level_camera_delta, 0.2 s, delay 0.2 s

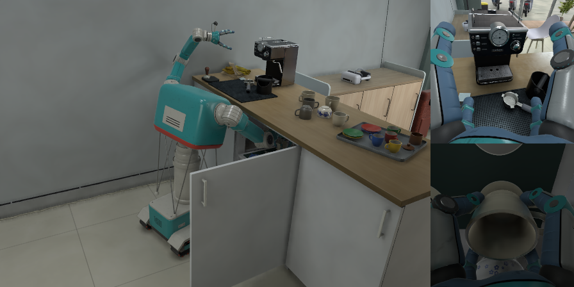R 481 1099 2276, 0 100 0, 29 0 96, 59, tips 0 -36 123, 36 0 123, 0 36 123, -37 0 123. L 105 447 2513, 96 14 24, 26 -75 -60, 126, tips 0 73 123, 73 0 123, 0 -73 123, -73 0 123. Base. Camera 1618, 1 43 90, 100 -3 0

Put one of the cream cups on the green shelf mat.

R500502501500500500519t500488500i512500500m500513500r488500500 L500500500i500500500 B500500500
